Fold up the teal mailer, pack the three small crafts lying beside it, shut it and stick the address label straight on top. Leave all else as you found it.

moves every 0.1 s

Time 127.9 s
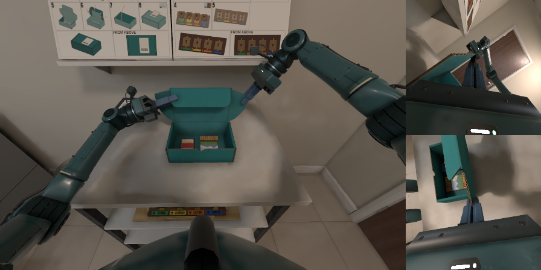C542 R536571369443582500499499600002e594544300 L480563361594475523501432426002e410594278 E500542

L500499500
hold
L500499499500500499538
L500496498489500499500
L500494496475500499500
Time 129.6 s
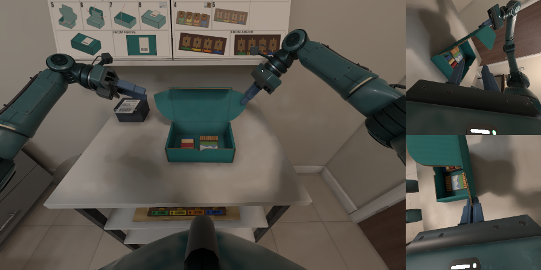C542 R536571369443582500499500600002e593544300 L456558355592539498527433431040e394563287 E500542

L496503512526520521500
L498503516526520521500
L500504519526520521500e521471518
L503507520525519521500e519474514
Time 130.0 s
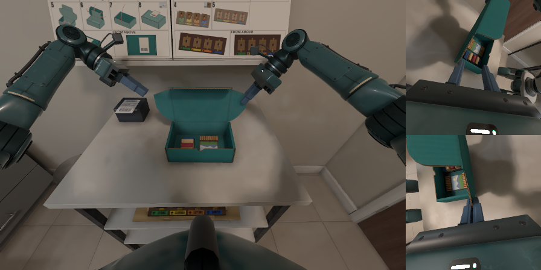C542 R536571369443582500499500600002e593544300 L454560362573568494516474405040e404551297 E500542

L509515515521516517500
L515522509516512512500
L517526504509506507500
L517523501503501502460
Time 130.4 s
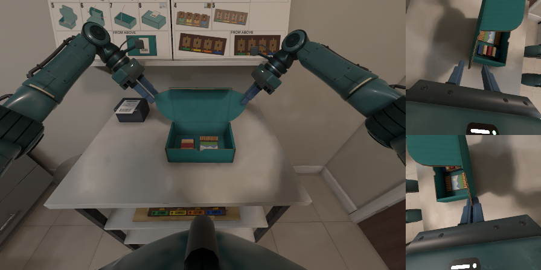C542 R536571369443582500499500600002e593544300 L459567366558581500500499400040e408550299 E500542

L510514500
L503505499500500500500
hold
L500500500
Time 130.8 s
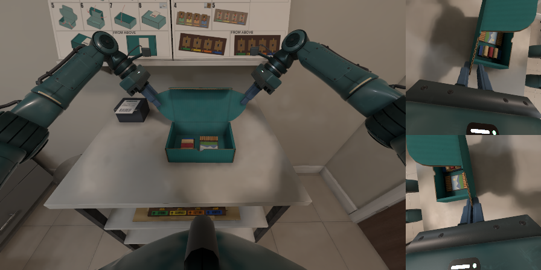C542 R536571369443582500499500600002e593544300 L463572366557582500500500400018e408552299 E500542

hold
hold
hold
hold
hold
